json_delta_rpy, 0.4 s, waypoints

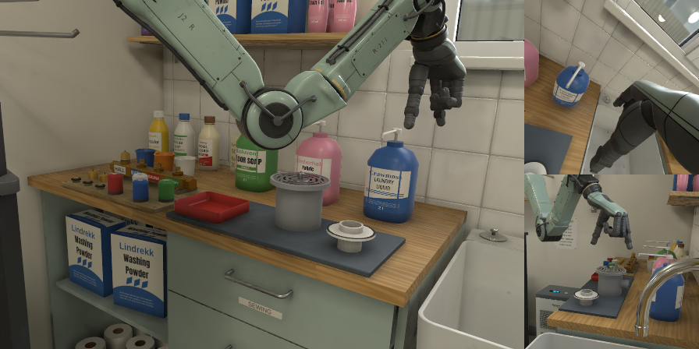R 678 -227 1185, 0 0 -100, 100 0 0, 81, tips 20 -13 147, 20 121 150, 8 53 96, -14 48 82. Camera -179 -670 1265, 65 72 -23, 75 -66 4

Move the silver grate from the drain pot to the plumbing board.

{"arm": {"position": {"x": -9.5, "y": 12.9, "z": -9.2}, "grip": 0.64, "thumb": {"thumb_x": 0.0, "thumb_y": 7.0, "thumb_z": 1.0}, "index": {"index_x": -0.2, "index_y": -6.3, "index_z": 0.1}, "middle": {"middle_x": 0.0, "middle_y": 0.0, "middle_z": -6.0}, "ring": {"ring_x": -0.1, "ring_y": 0.0, "ring_z": -1.9}}}
